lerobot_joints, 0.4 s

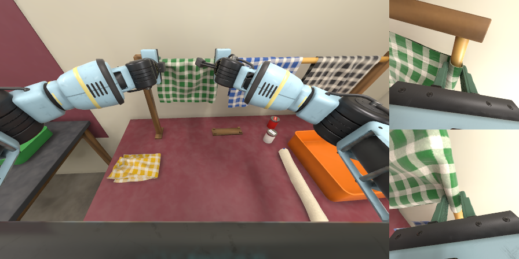R joints 98 23 -80 84 12 -62 -16, 716 -94 1242, 99 3 -17, 17 1 99, 26. L joints 103 32 -87 90 -165 60 -10, 707 155 1241, 99 0 -17, 17 0 99, 27. Torso joints 502. Base. Head 0 45. Camera 116 0 1430, 71 0 -71, 0 -100 0
{"right_j1.pos": 98.3, "right_j2.pos": 22.6, "right_j3.pos": -80.0, "right_j4.pos": 84.1, "right_j5.pos": 12.2, "right_j6.pos": -61.5, "right_j7.pos": -15.7, "right_grip.pos": 24, "left_j1.pos": 103.4, "left_j2.pos": 31.7, "left_j3.pos": -87.5, "left_j4.pos": 90.3, "left_j5.pos": -164.6, "left_j6.pos": 59.9, "left_j7.pos": -9.9, "left_grip.pos": 24, "t1.pos": 502.3, "forward.pos": 0.0, "left.pos": 0.0, "turn_left.pos": 0.0, "pan.pos": 0.1, "tilt.pos": 44.8}

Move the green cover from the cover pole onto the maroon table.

{"right_j1.pos": 98.4, "right_j2.pos": 23.3, "right_j3.pos": -79.8, "right_j4.pos": 86.1, "right_j5.pos": 12.4, "right_j6.pos": -63.0, "right_j7.pos": -15.6, "right_grip.pos": 22, "left_j1.pos": 103.5, "left_j2.pos": 32.5, "left_j3.pos": -87.4, "left_j4.pos": 92.3, "left_j5.pos": -164.4, "left_j6.pos": 61.2, "left_j7.pos": -9.7, "left_grip.pos": 22, "t1.pos": 502.2, "forward.pos": 0.0, "left.pos": 0.0, "turn_left.pos": 0.0, "pan.pos": 0.1, "tilt.pos": 44.8}
